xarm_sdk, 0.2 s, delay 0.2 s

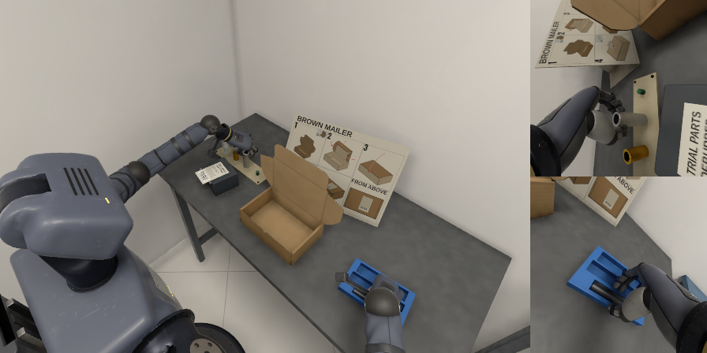R 534 -360 37, 0 0 -100, 99 10 0, 30, tips 15 24 125, 24 69 125, 7 70 125, -10 41 62, -21 39 59. L 679 326 84, 34 24 -91, -58 82 0, 24, tips 15 -28 124, 24 -67 125, 6 -67 125, -10 -42 56, -22 -42 51. Base. Camera 99 -370 865, 49 50 -71, 70 -71 -1
right.set_servo_cartesian([534.2, -359.9, 36.5, 179.9, -0.1, 95.8])
right.set_gripper_position(266)
right.move_thumb(15.4, 24.4, 124.6)
right.move_index(23.9, 69.0, 125.3)
right.move_middle(6.7, 69.9, 125.2)
right.move_ring(-9.7, 41.1, 62.2)
right.move_little(-21.2, 39.1, 58.5)
left.set_servo_cartesian([679.0, 326.2, 83.7, -180.0, 24.6, -144.8])
left.set_gripper_position(210)
left.move_thumb(15.2, -28.3, 123.8)
left.move_index(24.1, -66.9, 125.3)
left.move_middle(6.0, -66.9, 125.1)
left.move_ring(-10.2, -41.6, 56.5)
left.move_little(-21.8, -41.5, 51.5)
base.move(0.0, 0.0, 0.0)

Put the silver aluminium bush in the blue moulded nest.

right.set_servo_cartesian([532.3, -347.9, 71.7, 179.8, -3.2, 95.3])
right.set_gripper_position(464)
right.move_thumb(15.4, 13.4, 124.6)
right.move_index(23.9, 80.0, 125.3)
right.move_middle(6.7, 81.3, 125.3)
right.move_ring(-9.6, 40.9, 65.4)
right.move_little(-20.7, 38.8, 59.7)
left.set_servo_cartesian([659.3, 306.6, 134.8, -180.0, 24.6, -148.1])
left.set_gripper_position(77)
left.move_thumb(16.1, -37.2, 121.5)
left.move_index(23.4, -61.8, 124.2)
left.move_middle(5.9, -62.6, 123.8)
left.move_ring(-10.2, -43.5, 55.5)
left.move_little(-21.2, -40.8, 52.1)
